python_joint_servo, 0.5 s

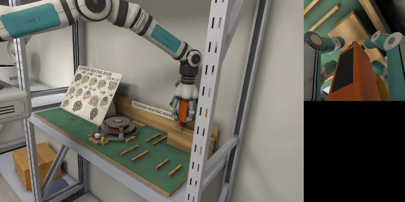R joints 27 59 58 0 63 63, 688 -322 152, 1 0 -100, -1 -100 0, 60, tips 0 -38 147, 37 -12 147, 23 31 146, -22 31 146, -36 -12 147. Torso joints 839. Base. Camera -56 -703 451, 77 58 -28, 62 -78 6
arm.servo_j([0.476, 1.032, 1.009, 0.004, 1.092, 1.106])
arm.gripper.move(0.060)
arm.move_thumb(0.000, -0.038, 0.147)
arm.move_index(0.037, -0.012, 0.147)
arm.move_middle(0.023, 0.031, 0.146)
arm.move_ring(-0.022, 0.031, 0.146)
arm.move_little(-0.036, -0.012, 0.147)
torso.move(0.839)
base.move(0.000, 0.000, 0.000)

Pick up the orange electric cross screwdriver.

arm.servo_j([0.475, 1.029, 1.012, 0.005, 1.092, 1.107])
arm.gripper.move(0.051)
arm.move_thumb(0.000, -0.032, 0.147)
arm.move_index(0.032, -0.011, 0.147)
arm.move_middle(0.020, 0.028, 0.146)
arm.move_ring(-0.020, 0.027, 0.146)
arm.move_little(-0.031, -0.010, 0.147)
